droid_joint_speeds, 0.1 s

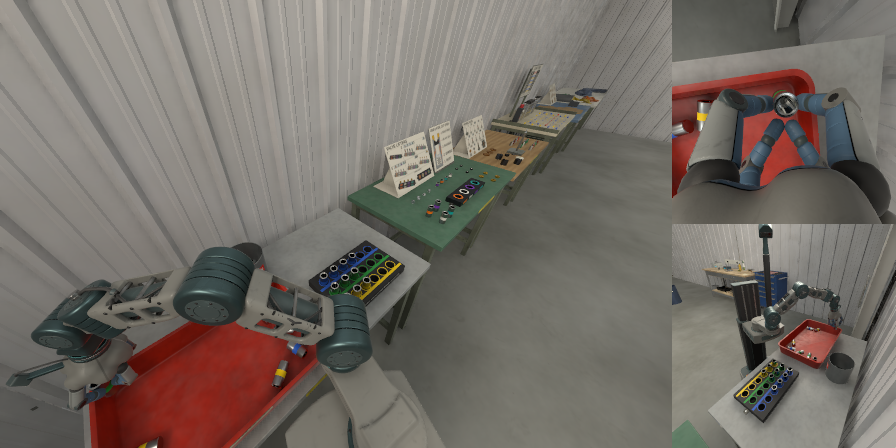R joints -9 -61 42 71 -3 48 105, 407 557 928, 8 30 -95, 85 -53 -10, 25, tips 0 -29 158, 32 0 158, 0 15 152, -12 0 152. Torso joints 577. Base. Camera 19 131 1561, 72 -31 -63, -39 -92 0

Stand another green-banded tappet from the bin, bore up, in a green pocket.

[0.46, -0.35, -0.38, 0.58, -0.04, -0.19, -0.09, 0.94, 0.000, 0.000, 0.000, 0.000, 0.000, 0.000, 0.000, 0.000, 0.000, 0.000, 0.000, 0.000, 0.000, 0.000, 0.000, 0.00]
